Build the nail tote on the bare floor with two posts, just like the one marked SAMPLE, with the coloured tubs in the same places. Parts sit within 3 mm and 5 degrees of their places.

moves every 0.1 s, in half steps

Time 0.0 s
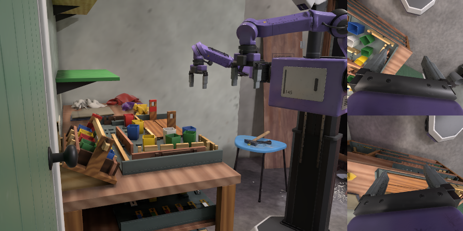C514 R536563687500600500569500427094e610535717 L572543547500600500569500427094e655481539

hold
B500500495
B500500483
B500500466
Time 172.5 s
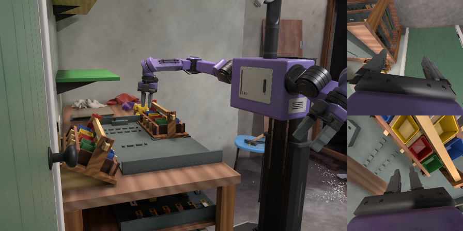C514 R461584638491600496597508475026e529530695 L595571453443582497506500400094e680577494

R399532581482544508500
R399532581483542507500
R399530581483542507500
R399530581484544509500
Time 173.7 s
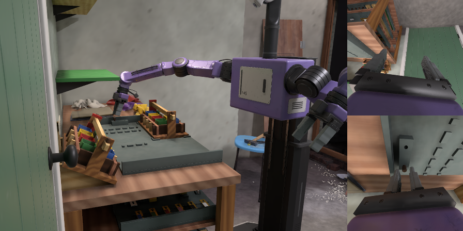C514 R415603675473594480557499418026e511532674 L595572453443582497506500400094e680577494

hold
hold
hold
hold
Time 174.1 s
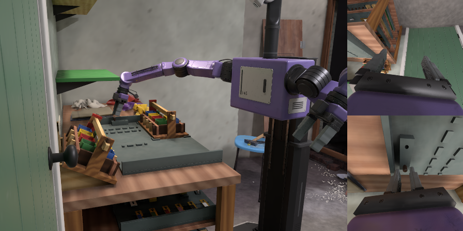C514 R414603676472594480557500418026e511533674 L595572453443582497506500400094e680577494

hold
hold
R500518500
R499536499501500501500
R499536499
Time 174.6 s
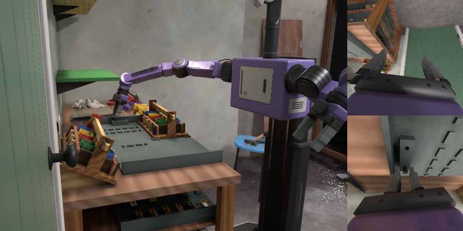C514 R414606676472594481557500418026e510534673 L595572453443582497506500400094e680577494

hold
hold
hold
R503500500500500500481
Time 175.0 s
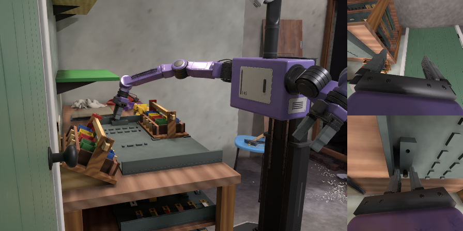C514 R414609676471594481557501418026e510535673 L595571453443582497506500400094e680577494

hold
hold
hold
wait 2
R500470500
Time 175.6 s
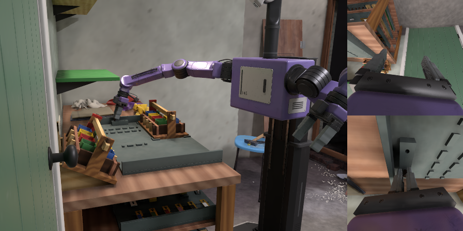C514 R414608675471594481557501418012e510535673 L595572453443582497506500400094e680577494

R501440501501498499500
R515412508500488500500
R535408515500474500500
R551422521499464499500
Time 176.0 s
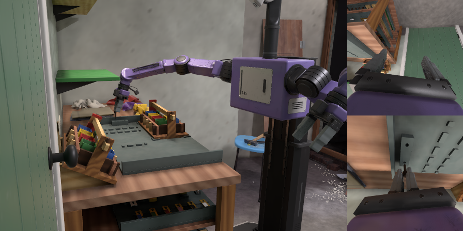C514 R416598676472594480560501420012e514528679 L595572453443582497506500400094e680577494

R558440525499458499500
R561454525499456499500
R561458525499456499500
R561458525499456499500
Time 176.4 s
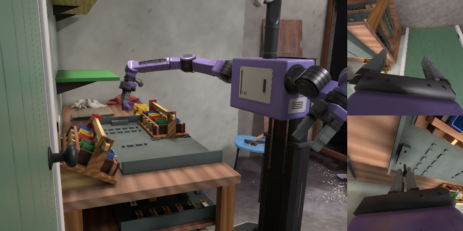C514 R427586681479594473580501440012e522527688 L595571453443582497506500400094e680577494

R561458528500456497500
R561458528500454500500
R561458528500454500500
R561460528500454500500
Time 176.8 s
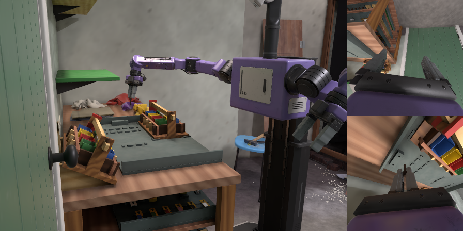C514 R438579686487594468593501464012e529530695 L595572453443582497506500400094e680577494

R562458526500456497500
R562460526500456497500
R561462528500454497500
R563466529500454497500
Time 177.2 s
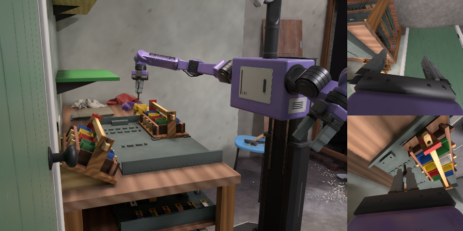C514 R447572690495594466599501487012e533534698 L595572453443582497506500400094e680577494

R563470529500454497500
R563478529499456499500
R560488529499456499500
R555514528500460500500
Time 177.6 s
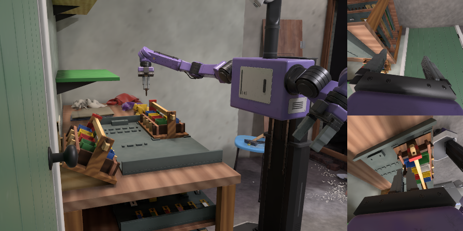C514 R460567696506594465598501518012e536539700 L595572453443582497506500400094e680577494

R548538524501464499500
R532542515501476499500
R515524508
R504506501
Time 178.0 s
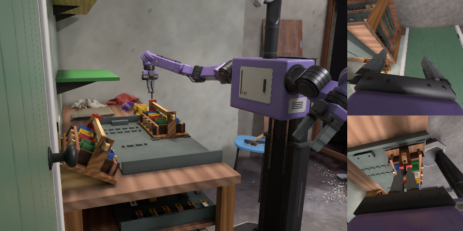C514 R466573699512594467594500534012e539544701 L595571453443582497506500400094e680577494

hold
hold
R500500500
hold
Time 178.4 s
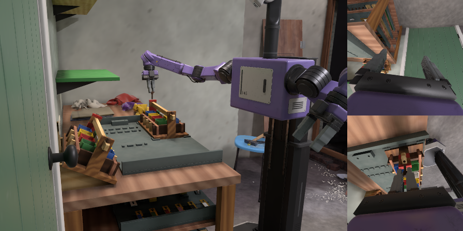C514 R466573699512594468594500534012e539544701 L595571453443582497506500400094e680577494

hold
hold
R501512499e504496504
R500522497503498500500
R500528500
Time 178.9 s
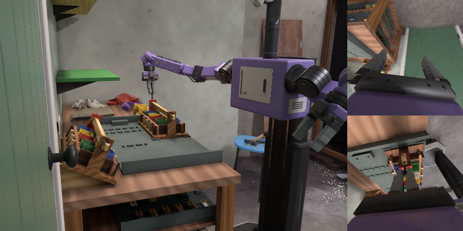C514 R466575699512594468594500534012e540543701 L595572453443582497506500400094e680577494

R500522500
R500526500
R500532500
R500538500
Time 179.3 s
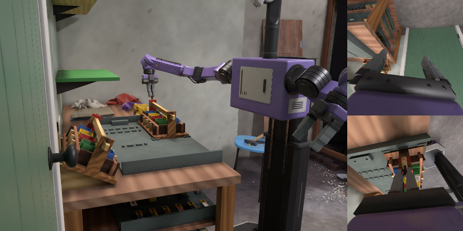C514 R466579699512594469594499535012e540545702 L595572453443582497506500400094e680577494

R500538500
R500526500
hold
hold
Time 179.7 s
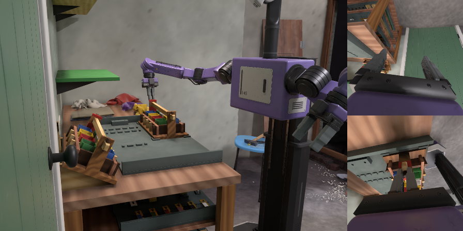C514 R466584699512594469594500535012e541547702 L595571453443582497506500400094e680577494

hold
hold
R500502500500500500515
R500502500500502500509
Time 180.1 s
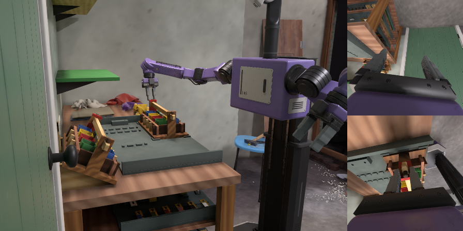C514 R466585699512594469594500535027e541547702 L595572453443582497506500400094e680577494

R500500500
hold
hold
hold
R500452500
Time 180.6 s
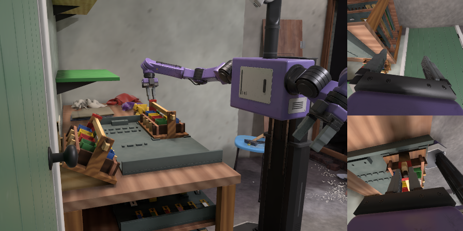C514 R466584699512594469594500534021e541547702 L595572453443582497506500400094e680577494

R500410500500498500538
R499398499
R500424497
R500444500
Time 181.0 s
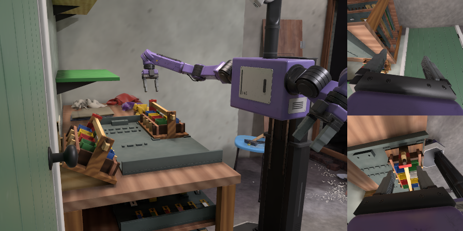C514 R466570699512594469594500535059e539541701 L595572453443582497506500400094e680577494

R499452501
R500452503
R500458500
R501474499
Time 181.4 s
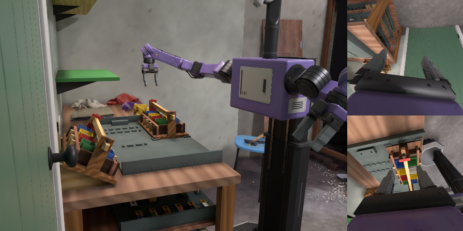C514 R466561699512594469594500535059e538537701 L595571453443582497506500400094e680577494

R500490497
hold
hold
hold
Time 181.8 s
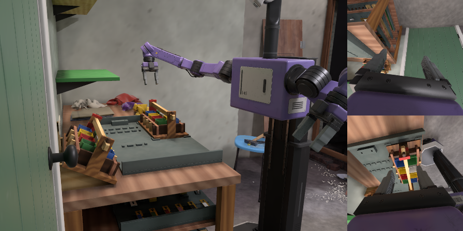C514 R466560699512594469594500535059e537536701 L595571453443582497506500400094e680577494

hold
hold
hold
hold
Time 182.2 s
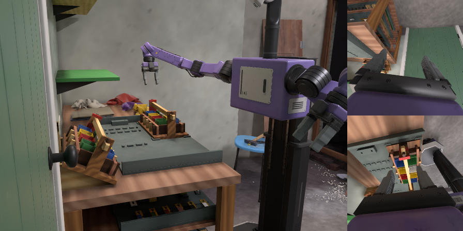C514 R466560699512594469594500535059e537536701 L595572453443582497506500400094e680577494

hold
hold
hold
hold
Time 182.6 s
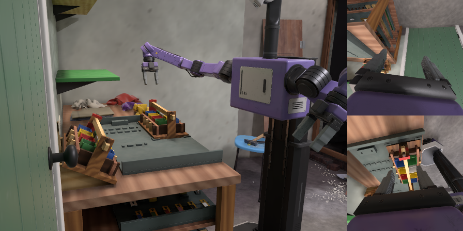C514 R466560699512594469594500535059e537536701 L595571453443582497506500400094e680577494

done
